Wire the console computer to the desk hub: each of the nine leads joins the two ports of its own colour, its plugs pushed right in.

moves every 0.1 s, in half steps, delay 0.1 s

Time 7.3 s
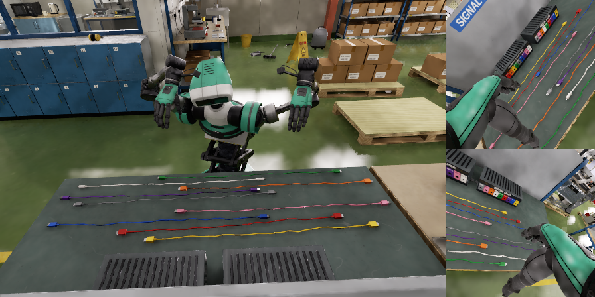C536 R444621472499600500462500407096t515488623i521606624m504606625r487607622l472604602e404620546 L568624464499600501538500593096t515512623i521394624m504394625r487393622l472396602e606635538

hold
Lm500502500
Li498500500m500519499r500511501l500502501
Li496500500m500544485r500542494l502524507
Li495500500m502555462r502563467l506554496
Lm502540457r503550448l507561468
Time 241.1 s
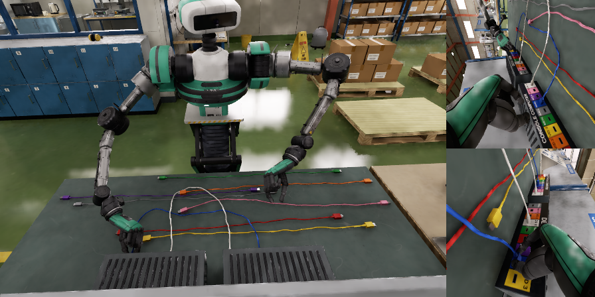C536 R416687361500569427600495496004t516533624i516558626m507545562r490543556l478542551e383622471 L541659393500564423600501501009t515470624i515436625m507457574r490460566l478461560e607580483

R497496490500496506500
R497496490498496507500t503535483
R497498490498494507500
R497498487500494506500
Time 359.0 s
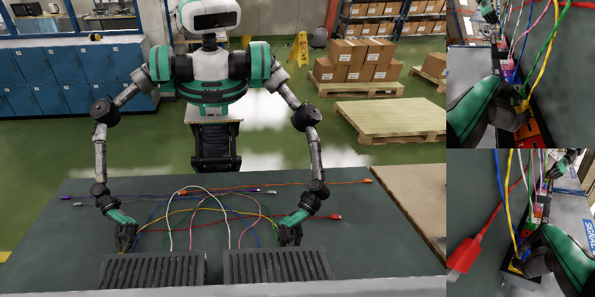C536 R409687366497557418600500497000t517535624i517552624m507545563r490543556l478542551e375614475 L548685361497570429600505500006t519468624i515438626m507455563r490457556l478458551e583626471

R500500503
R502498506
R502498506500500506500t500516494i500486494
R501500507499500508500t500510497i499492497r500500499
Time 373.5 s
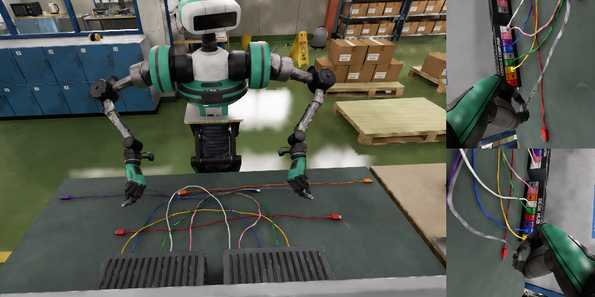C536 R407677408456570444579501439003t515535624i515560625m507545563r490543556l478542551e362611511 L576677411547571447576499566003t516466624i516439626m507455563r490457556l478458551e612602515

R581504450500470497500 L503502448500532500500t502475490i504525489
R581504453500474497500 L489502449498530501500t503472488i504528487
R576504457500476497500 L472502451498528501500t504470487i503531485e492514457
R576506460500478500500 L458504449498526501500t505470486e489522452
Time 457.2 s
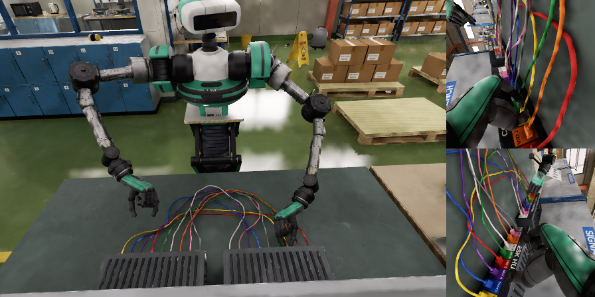C536 R427662383501576435600500501032t515514624i515579625m506544574r490540566l479539560e370576471 L548687368501559419600500501002t515465624i516441626m506456574r490460566l479461560e593618476

Lt500496500i500505500
Lt500496500i501505500
Lt500496500i501506499
Lt500495500i501506499
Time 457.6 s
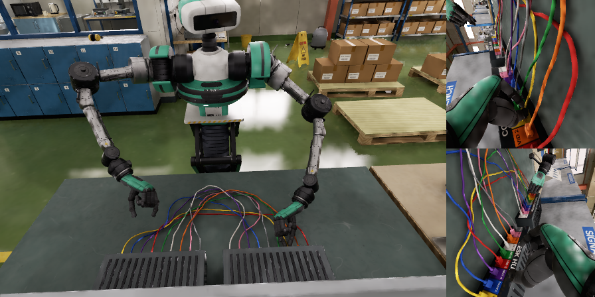C536 R427662383501576435600500501032t515514624i515579625m506544574r490540566l479539560e370576471 L548687368501559419600500501000t515462625i516445626m506456574r490460566l479461560e593618476

Lt500494500i501507498
Lt500494498
Lt501490496i502511496m500500498r500500498l500500498
Lt500490496i502512496m500500497r500500497
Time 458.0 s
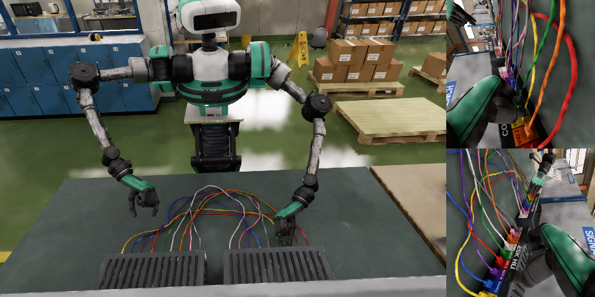C536 R427662383501576435600500501032t515514624i515579625m506544574r490540566l479539560e370576471 L548687368501559419600500501000t515460626i516445626m506456574r490460566l479461560e594618476

Lm500500497l500500497
L502500499m500500498r500499498
L503500497m500500498r500499498
L503500495
L502500493
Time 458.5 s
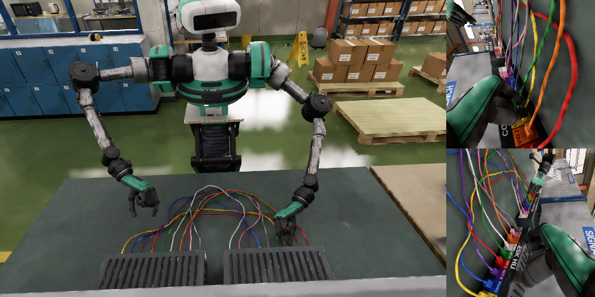C536 R427662383501576435600500501032t515514624i515579625m506544574r490540566l479539560e370576471 L548687368501559419600500501000t516461625i516446626m506456570r490459562l479461557e593618476

L504498492
L505498488l500499499
L506500485
L504498483
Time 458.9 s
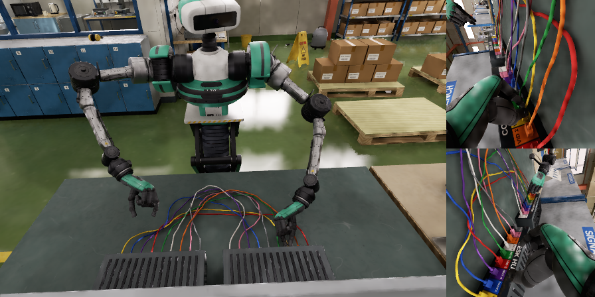C536 R427662383501576435600500501032t515514624i515579625m506544574r490540566l479539560e370576471 L548687367501559419600500501000t516461625i517446626m506456569r490459562l479460556e593618476

L506498482
L506500479
L505500478
L503500479
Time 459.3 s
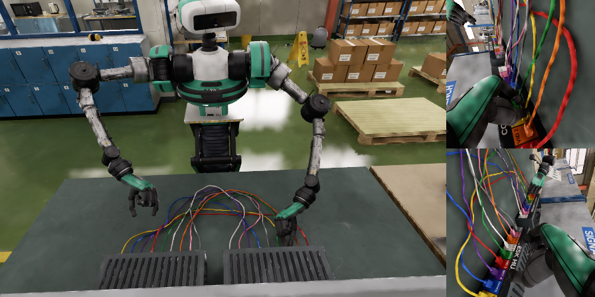C536 R427661383501576435600500501032t515514624i515579625m506544574r490540566l479539560e370576471 L548687367501559419600500501000t516461625i517446626m506456569r490459562l479460556e592618475

L502500477
hold
L503502479
hold
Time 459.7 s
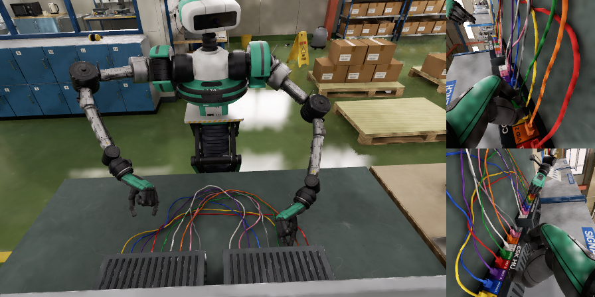C536 R427661383501576435600500501032t515514624i515579625m506544574r490540566l479539560e370576471 L549686366501559419600500501000t518460625i517446626m506456569r490459562l479460556e592618474

hold
L505504481
L506504479
L506502479
L505502478
L504504476
hold
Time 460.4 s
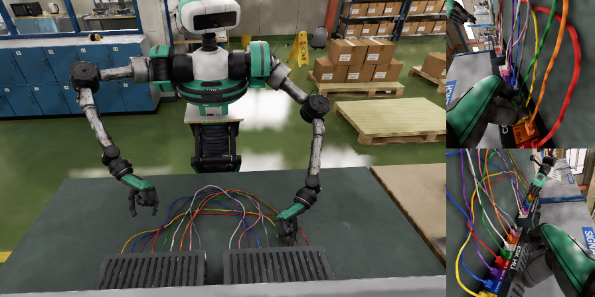C536 R427661383501576435600500501032t515514624i515579625m506544574r490540566l479539560e370576471 L549686366500559419600500500000t518460625i517446626m506456569r490459562l479460556e592618474

L504506476
hold
L506506476
L506504476
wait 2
L503502487t498492498i501509497
L500500497t498500499i500501499m500500502r500500502l500500501
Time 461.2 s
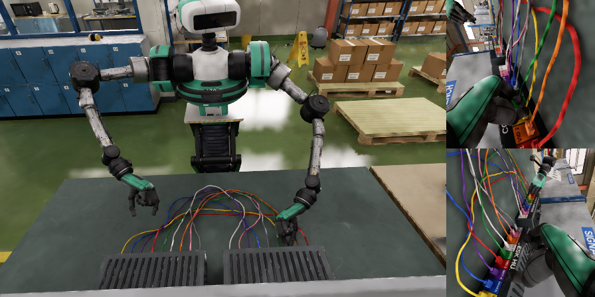C536 R427661383501576435600500501032t515514624i515579625m506544574r490540566l479539560e370576471 L549686366500559419600500500000t518460625i517446626m506456569r490459562l479460556e592618474

L500500497t497509499i499492499m500500504l500500502
Lt498511499i499489499m500500505
L500498497t498512500i499488499m500500503r500500502l500500502
Lt499506500i498489500
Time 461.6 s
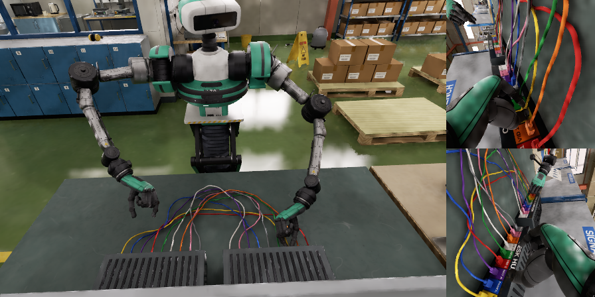C536 R427662382501576435600500501032t515514624i515579625m506544574r490540566l479539560e370576471 L549686366501559419600500501002t516466624i516442625m507456573r490459563l478460557e593617475

L498494507i499495500r500500502
L499486514i500500501r500501501l500501501
L499476514i500502501r500501501
L501470510
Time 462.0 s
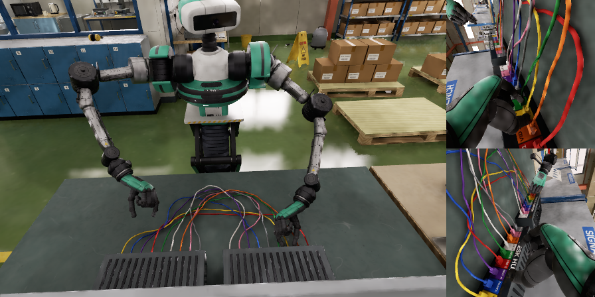C536 R427662383501576435600500501032t515514624i515579625m506544574r490540566l479539560e370576471 L548684368501559419600500501013t515472624i515433625m507456574r490460566l478460559e595615476

L500478506l501500500
hold
hold
hold
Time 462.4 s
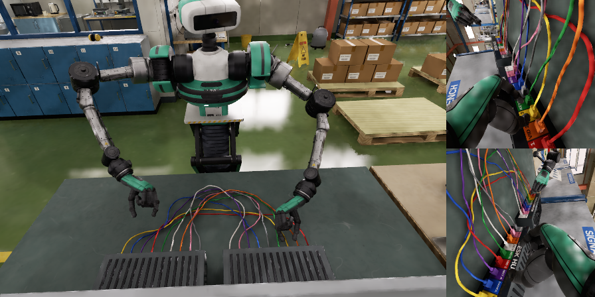C536 R427662383501576435600500501032t515514624i515579625m506544574r490540566l479539560e370576471 L548680369501559419600500501012t515472624i515434626m507456574r490460566l479461559e597613477

hold
L492486509506500500500t500503501i500497500
L481470521511500501500t500508501i500491500
L472452532516500500500t500513500i500487500
L464444541520500499500
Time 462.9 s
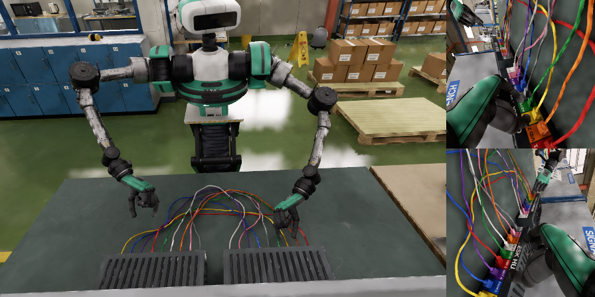C536 R427662383501576435600500501032t515514624i515579625m506544574r490540566l479539560e370576471 L546677372501563422600500501020t515477625i515429626m507456574r490460566l479461559e600605476

L462440542523500499500
L464444541523500502500
L473456533518500500500e500428487
L481470524513500500500e497446490
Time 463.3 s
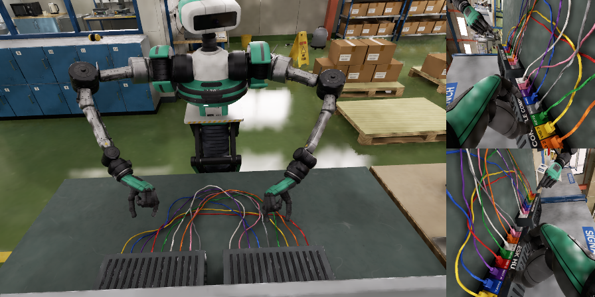C536 R427662383501576435600500501032t515514624i515579625m506544574r490540566l479539560e370576471 L539666380501572431600500501032t515486624i515421626m506456574r490460566l479461559e602590474

L490482513508500501500
hold
hold
hold
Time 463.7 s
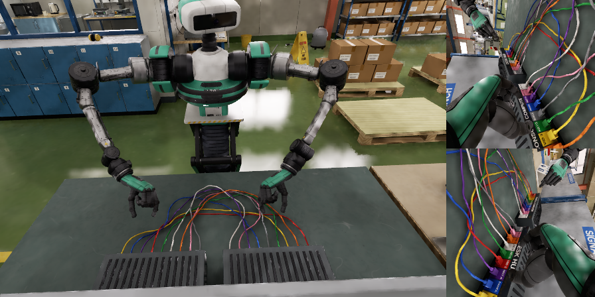C536 R427662383501576435600500501032t515514624i515579625m506544574r490540566l479539560e370576471 L536662384501577436600500501032t515486624i515421626m506456574r490460566l479461559e602583473

hold
hold
hold
hold
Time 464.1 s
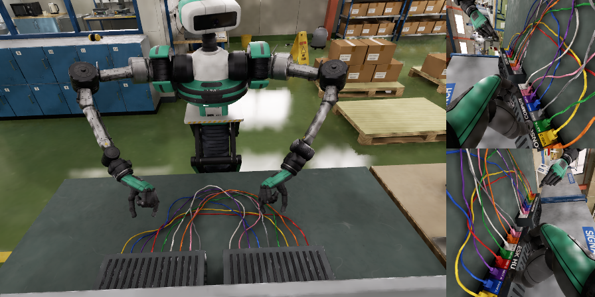C536 R427662383501576435600500501032t515514624i515579625m506544574r490540566l479539560e370576471 L536662384500577436600500501032t515486624i515421626m506456574r490460566l479461559e602583473

hold
hold
hold
hold
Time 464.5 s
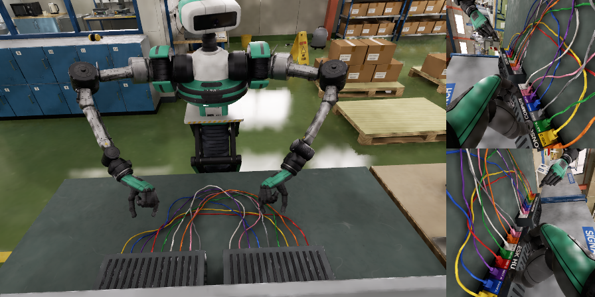C536 R427662383501576435600500501032t515514624i515579625m506544574r490540566l479539560e370576471 L536662384500577436600500501032t515486624i515421626m506456574r490460566l479461559e602583473

done
